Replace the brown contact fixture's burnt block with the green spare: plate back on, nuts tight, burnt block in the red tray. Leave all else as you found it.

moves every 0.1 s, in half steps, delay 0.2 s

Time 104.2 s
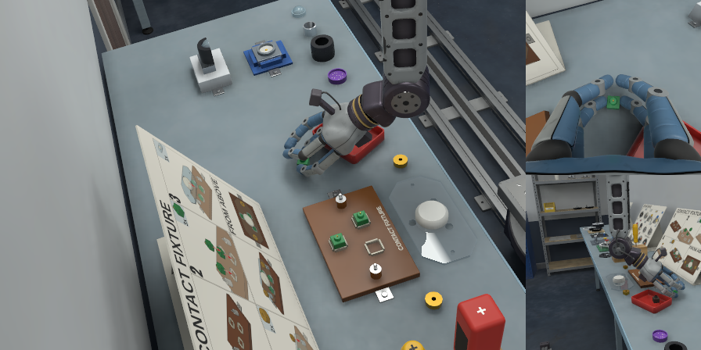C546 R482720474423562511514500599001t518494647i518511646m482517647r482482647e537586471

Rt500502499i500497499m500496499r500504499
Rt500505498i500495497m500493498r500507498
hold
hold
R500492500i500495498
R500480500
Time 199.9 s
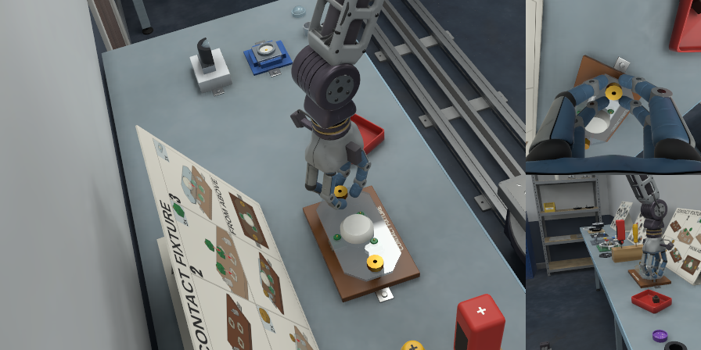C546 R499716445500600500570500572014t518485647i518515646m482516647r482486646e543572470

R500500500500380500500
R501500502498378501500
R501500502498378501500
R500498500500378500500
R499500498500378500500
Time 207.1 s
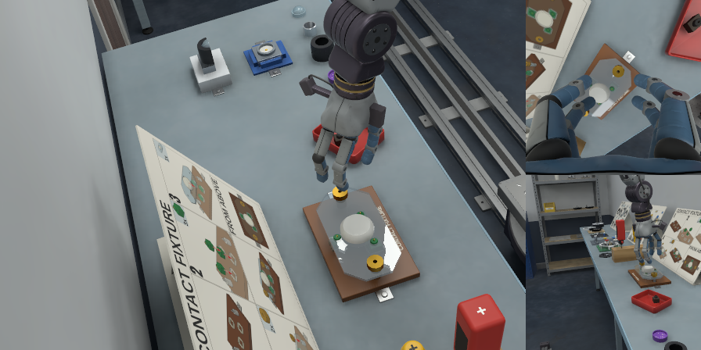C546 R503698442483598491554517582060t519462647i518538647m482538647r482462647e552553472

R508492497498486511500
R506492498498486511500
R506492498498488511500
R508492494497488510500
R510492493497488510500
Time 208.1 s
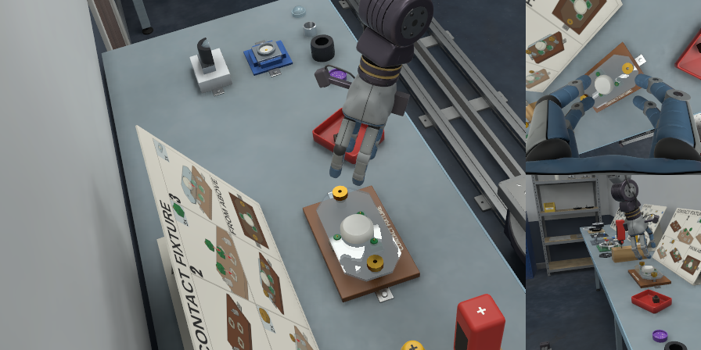C546 R506693440469593481529529591062t519461647i518539647m482539647r482461647e556547472

R519478492508472531500
R521476488511470536500
R526470481522466548500
R530466481534464554500
R527470486532470548500
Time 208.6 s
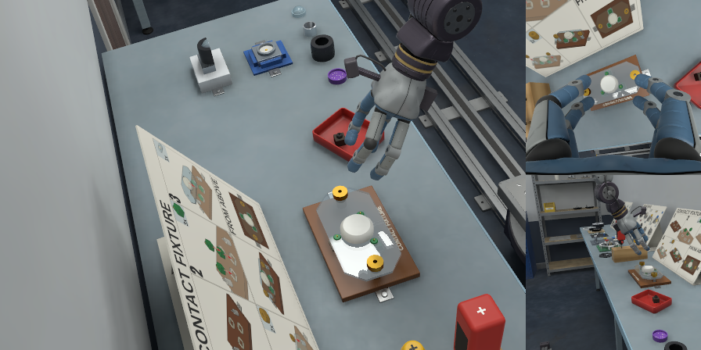C546 R511685437444580477491521597062t519461647i518539647m482539647r482461647e564543466

R519480492523480532500
R508492494512490516500
hold
hold
hold
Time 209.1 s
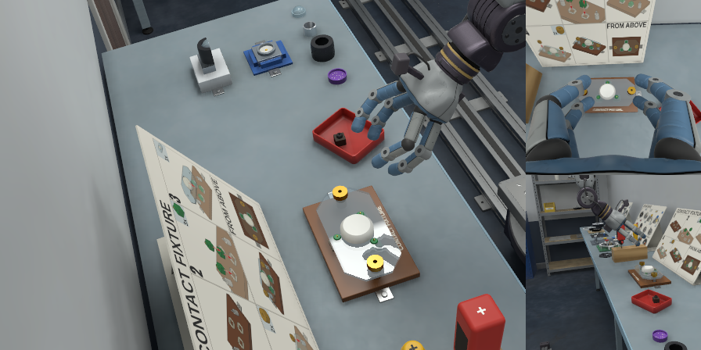C546 R515680434429567480472499596062t519461647i518539647m482539647r482461647e570544458

hold
hold
hold
hold
hold
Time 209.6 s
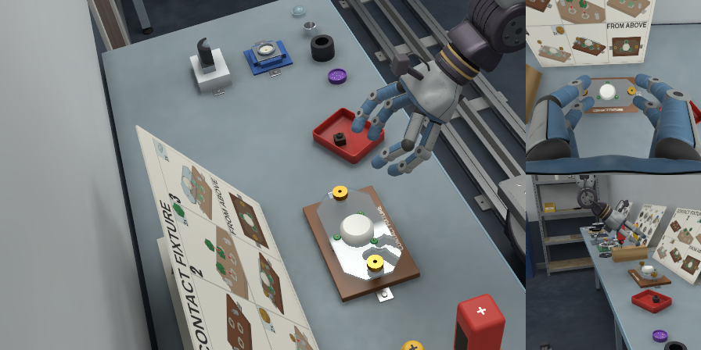C546 R515680434429567480472500596062t519461647i518539647m482539647r482461647e570544458

hold
hold
hold
hold
hold
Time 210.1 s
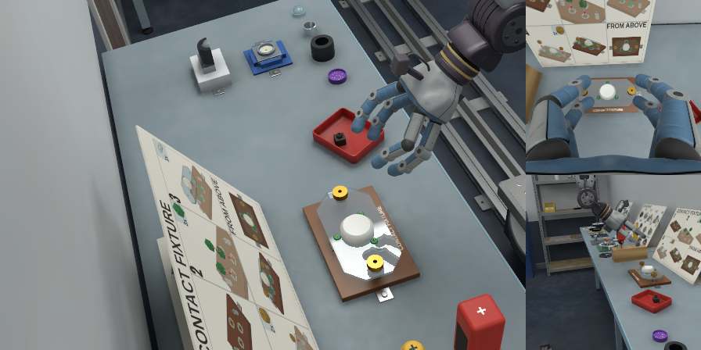C546 R515680434429567480472500596062t519461647i518539647m482539647r482461647e570544458

done
